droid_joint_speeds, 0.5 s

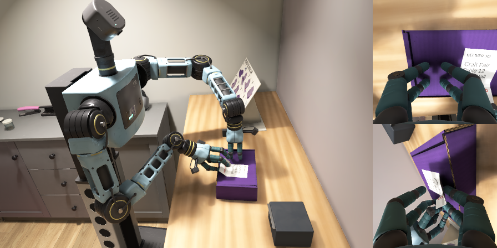R joints 6 16 -55 121 -27 -71 -107, 441 2 955, 82 18 -55, -57 30 -76, 31, tips 18 -24 131, 19 23 131, -19 24 131, -19 -23 131. L joints 83 29 -100 91 -98 75 -26, 485 92 931, 4 -1 -100, 1 -100 1, 20, tips 19 19 130, 19 -18 129, -19 -17 129, -19 18 129. Torso joints 772. Base. Camera 526 -848 1643, -21 84 -51, 98 19 -9

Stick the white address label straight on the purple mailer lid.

[0.24, -0.29, -0.13, -0.28, -0.07, -0.51, -0.36, 0.72, 0.000, 0.000, 0.000, 0.000, 0.000, 0.000, 0.000, 0.000, 0.000, 0.000, 0.000, 0.000, 0.00, 0.00, 0.00, 0.00, 0.00, 0.00, 0.00, 0.75, 0.000, 0.000, 0.000, 0.000, 0.000, 0.000, 0.000, 0.000, 0.000, 0.000, 0.000, 0.000, 0.000, 0.000, 0.000, 0.000]
